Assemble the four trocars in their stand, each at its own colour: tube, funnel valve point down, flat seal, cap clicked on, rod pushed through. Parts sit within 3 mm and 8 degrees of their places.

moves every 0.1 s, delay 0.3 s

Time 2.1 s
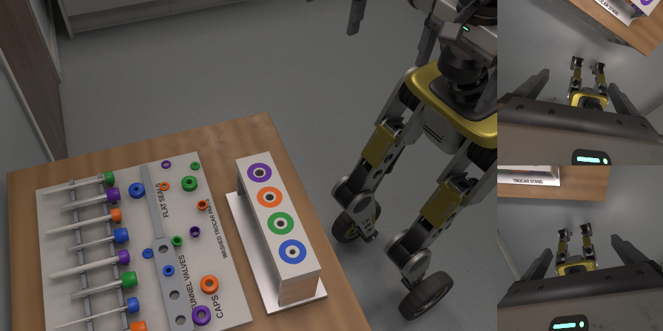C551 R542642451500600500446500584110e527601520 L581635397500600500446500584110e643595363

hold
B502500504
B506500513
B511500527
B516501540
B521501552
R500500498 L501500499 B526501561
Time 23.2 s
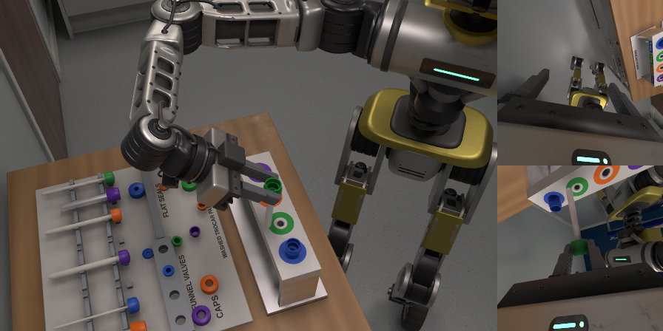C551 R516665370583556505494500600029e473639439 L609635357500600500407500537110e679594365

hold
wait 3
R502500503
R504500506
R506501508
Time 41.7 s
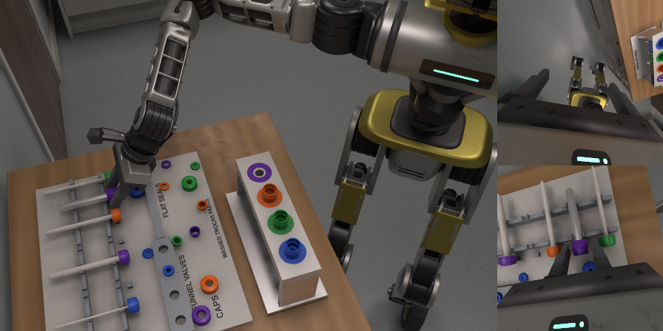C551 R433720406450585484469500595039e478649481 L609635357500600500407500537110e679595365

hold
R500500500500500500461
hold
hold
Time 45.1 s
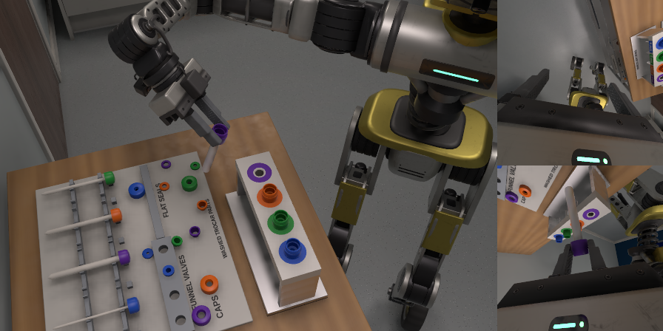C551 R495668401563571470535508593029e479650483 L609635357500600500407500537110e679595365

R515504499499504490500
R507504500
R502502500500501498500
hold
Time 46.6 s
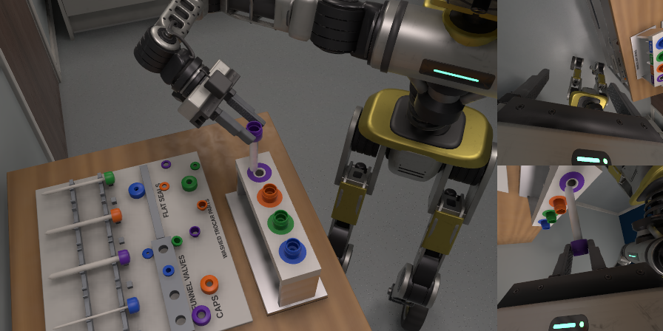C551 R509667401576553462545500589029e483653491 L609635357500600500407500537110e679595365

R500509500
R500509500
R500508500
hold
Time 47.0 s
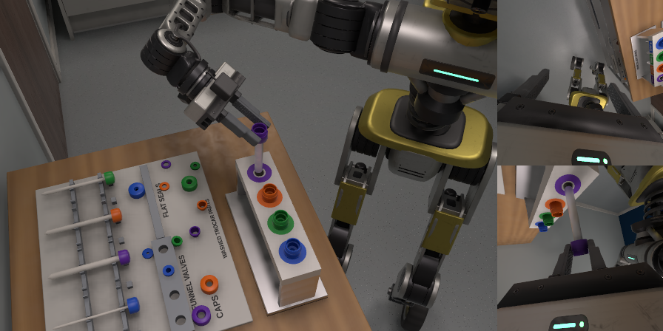C551 R511669402576553462545500589029e484655492 L609635357500600500407500537110e679595365

hold
hold
hold
R500510501
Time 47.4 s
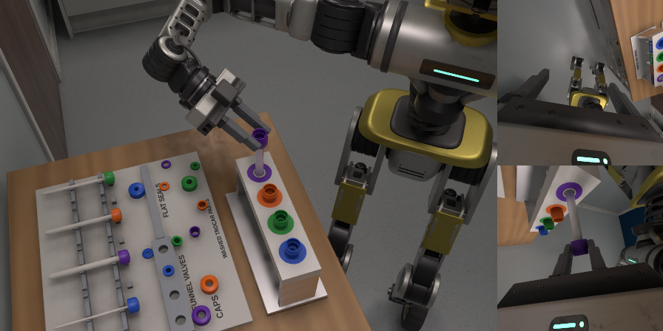C551 R511672402576553462545500589029e485655492 L609635357500600500407500537110e679595365

R500521501
R499530500
R500533500
R500533500
R500529501e500502499
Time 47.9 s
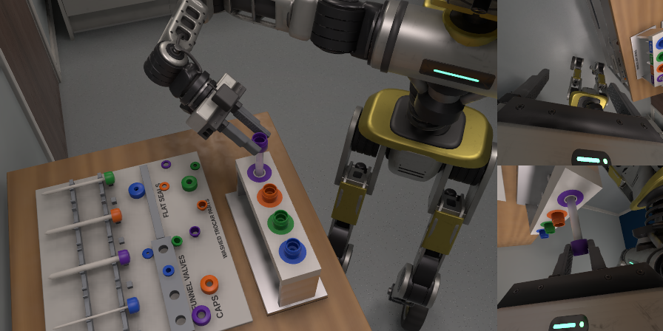C551 R511676402576553461545500589029e485655493 L609635357500600500407500537110e679595365

R500522501
R499515501
R499508501
R499503500500500500510
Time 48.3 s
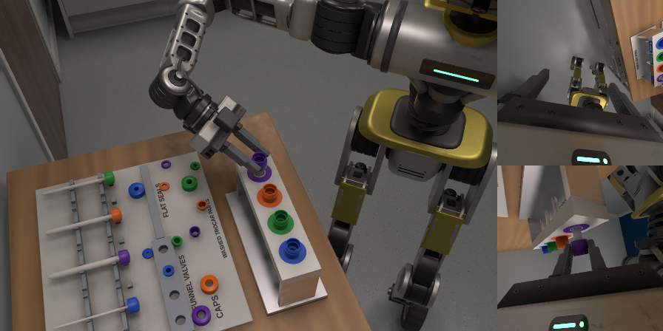C551 R511690402576553462545500589029e485655493 L609635357500600500407500537110e679595365

hold
hold
hold
hold
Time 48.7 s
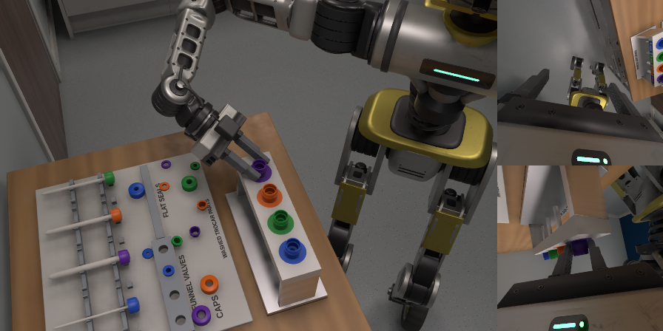C551 R511694402576553462545500589039e485655493 L609635357500600500407500537110e679594365

hold
R500490500501499501500
R499480499501499502500
R491473492501497504500
R482472483502496507489
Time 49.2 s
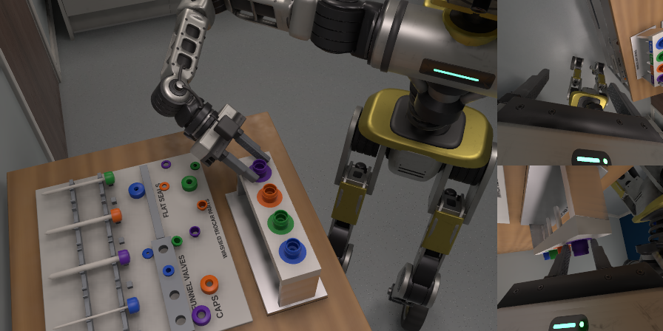C551 R511694402576553462545500589039e485655493 L609635357500600500407500537110e679595365

R472483473503495509500
R466498468503495509500
R464511466503495509500
R464518467503495510500
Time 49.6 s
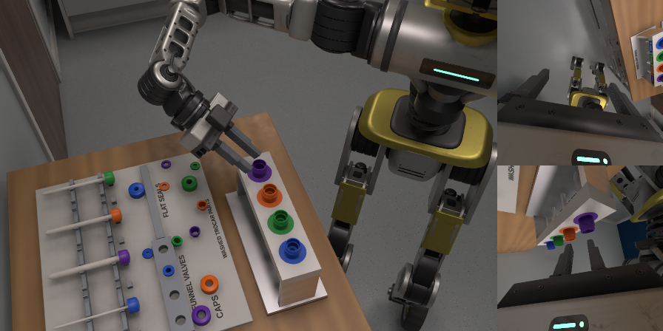C551 R506683397573560467541501591028e482652488 L609635357500600500407500537110e679594365

R464522468504495510500
R465525469503495510500
R467529469503495510500e497490449
R467531471503495511500
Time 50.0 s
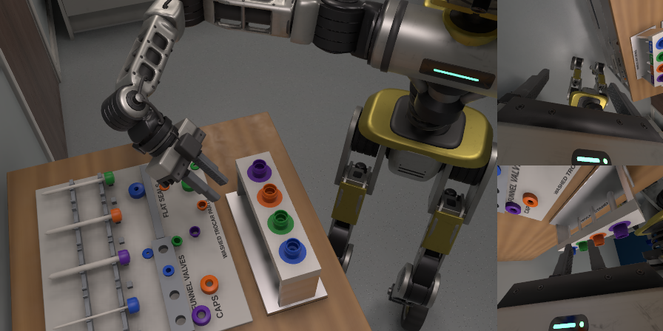C551 R490687383566571475533501594028e474645468 L609635357500600500407500537110e679594365

R468533472503495511500
R472535476503495510500
R480532482502496508500
R487525489502497506500
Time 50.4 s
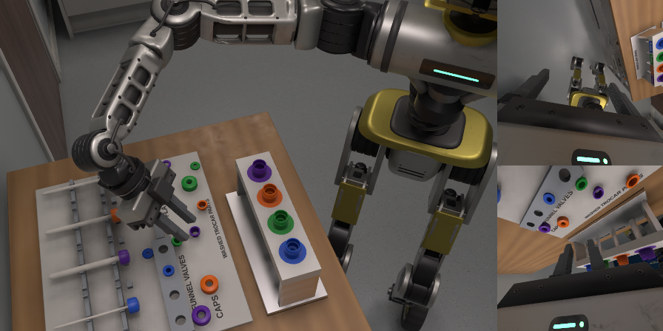C551 R476699370557581484526501597028e472641447 L609635357500600500407500537110e679595365

R493515496501498504500
hold
hold
hold
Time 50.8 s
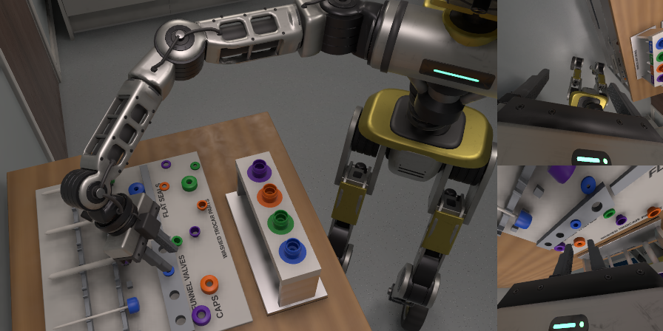C551 R469711363550586490520499598028e475644430 L609635357500600500407500537110e679595365

hold
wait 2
R500508500
R500516500500501500500
R500518500
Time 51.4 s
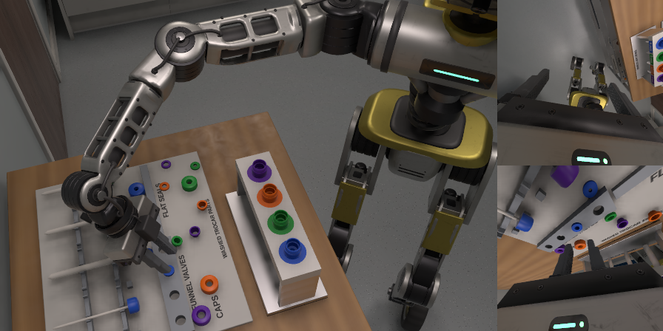C551 R468712363549587490520500598028e475645429 L609635357500600500407500537110e679595365

R500516500
R500512500
R500508499
R500504499
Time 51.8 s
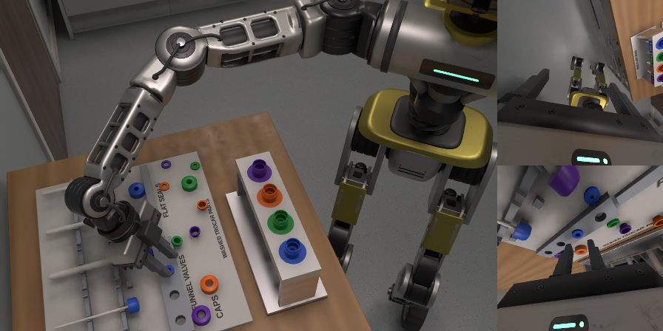C551 R468717363549587490521500598028e475647429 L609635357500600500407500537110e679595365

hold
hold
R500500501500500500497
hold
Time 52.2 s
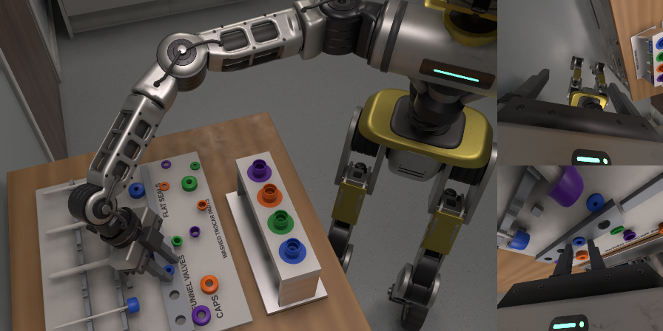C551 R468720363549587490521500598028e476649428 L609635357500600500407500537110e679595365

hold
R500500500500500500497
hold
R500500500500500500497
hold
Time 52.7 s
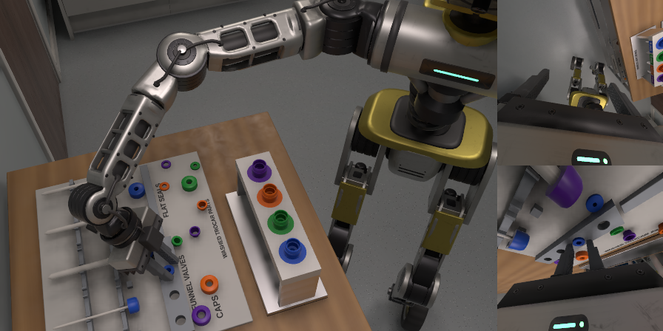C551 R468720363549587490521500598025e476649428 L609635357500600500407500537110e679595365

R500500500500500500497
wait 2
R501490500
R503480500
R513470499
R525464499e496479517
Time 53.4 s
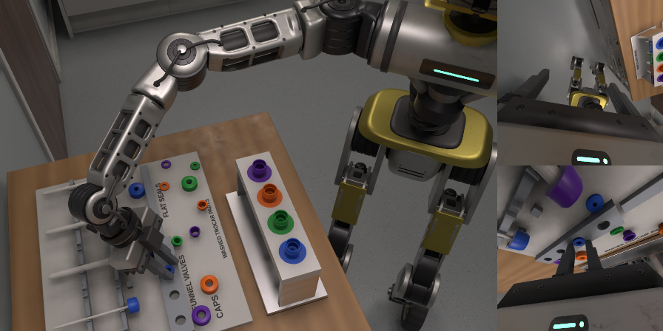C551 R468720363549587490521500598021e476649428 L609635357500600500407500537110e679595365

R534463499e497477518
R538465499
R540467499
R541468498
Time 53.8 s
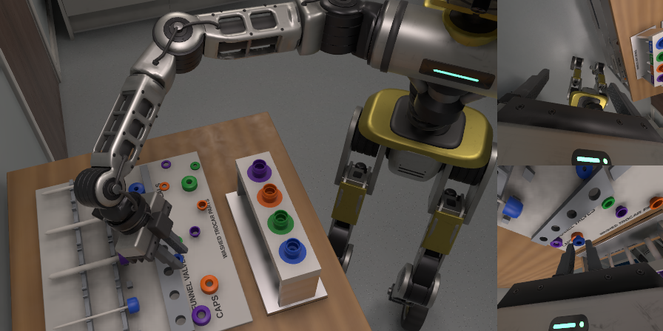C551 R476707363549587490521500598021e474643433 L609635357500600500407500537110e679595365

R543469498
R544471498
R544474499
R543478499e503488496
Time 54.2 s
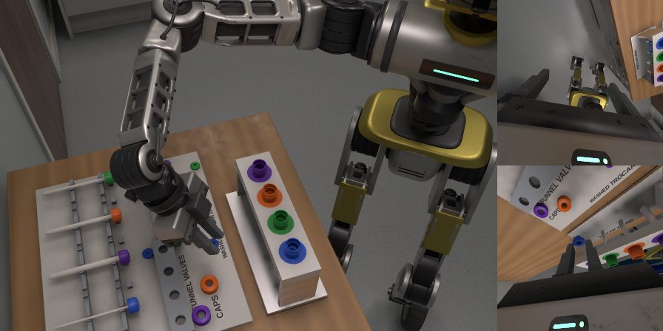C551 R493693362549587490521500598021e474636439 L609635357500600500407500537110e679595365

R535488499e503489495
R525498499
R513502499
hold
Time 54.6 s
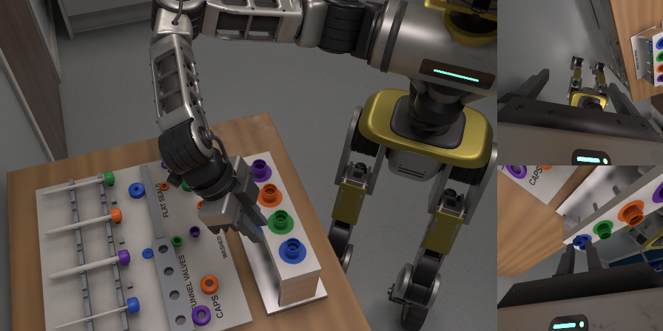C551 R512682362549587490521500598021e474631439 L609635357500600500407500537110e679595365

hold
hold
R500500500
hold
hold
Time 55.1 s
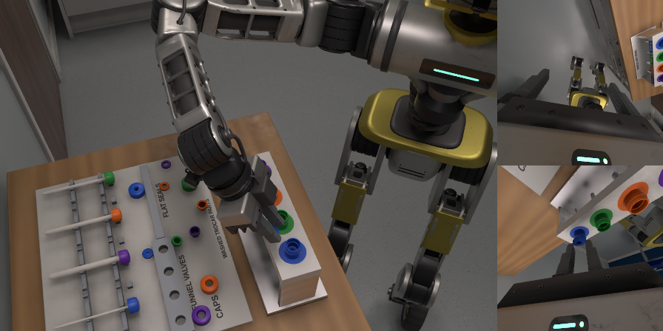C551 R516683361549587490521500598021e475630437 L609635357500600500407500537110e679594365

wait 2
R508501498
R515503497
R518505496
R516507496
R512509498
R507510499
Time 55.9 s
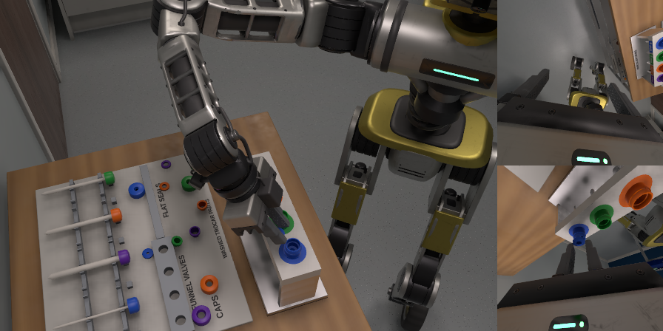C551 R519683361549587490520500598021e475629436 L609635357500600500407500537110e679594365

R503509499
R501506500
R501503500
R501502501
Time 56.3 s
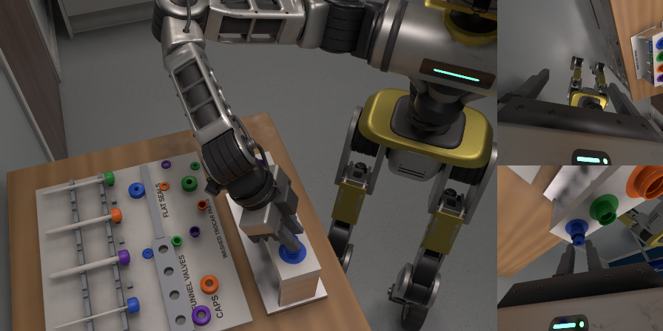C551 R525687360549587490521500598021e476630433 L609635357500600500407500537110e679594365

R501501500
R501501499
R500501499
R499500499
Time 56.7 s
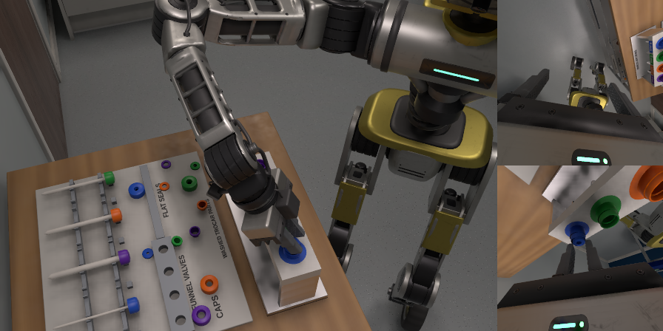C551 R525689359549587490521500598021e476630433 L609635357500600500407500537110e679594365

R499500500
R500500500500500500507
hold
hold
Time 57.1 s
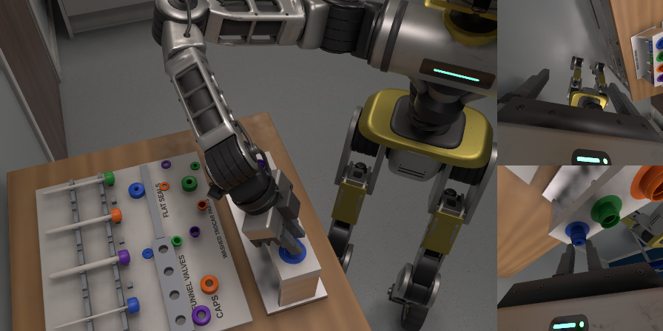C551 R525689359549587490521500598021e476631433 L609635357500600500407500537110e679594365

hold
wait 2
R498490501500499500500
R493481503500497500500
R476487510500494500500e498498511
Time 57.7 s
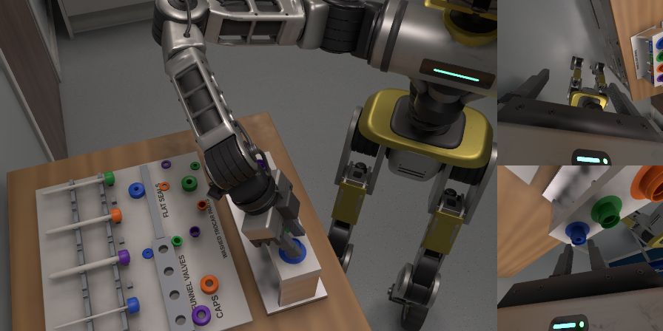C551 R525689359549587490521500598028e476631433 L609635357500600500407500537110e679594365

R459500516500490500500e496504515
R451511519500488500500
R450517519500487500500
R451521519500487500500
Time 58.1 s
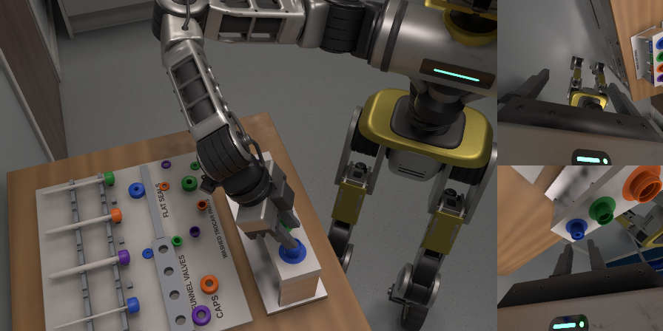C551 R521684361549587492516500599028e476630435 L609635357500600500407500537110e679595365

R452524519500488500500
R453527519501488501500
R454529518501487501500e500508494
R456531517500487501500e500509490
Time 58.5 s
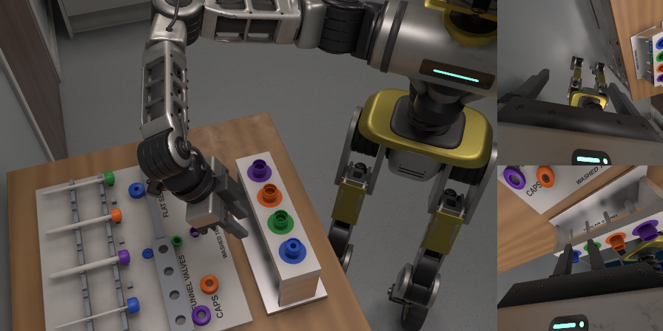C551 R502689368550586499500500600028e474635441 L609635357500600500407500537110e679595365

R459532515500488500500e501512487
R469530512500490500500e502511488
R481525507500492501500
R492514503
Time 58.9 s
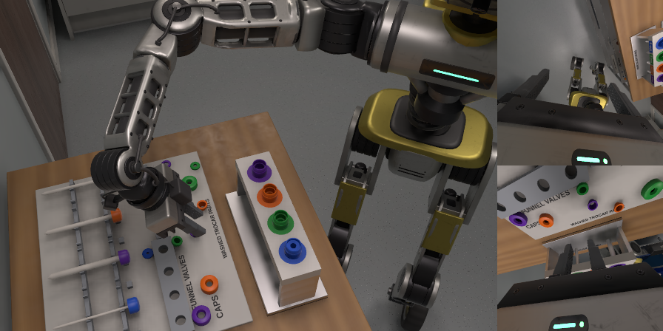C551 R480702377549586510480500598028e473639439 L609635357500600500407500537110e679595365

R498505501
hold
hold
hold
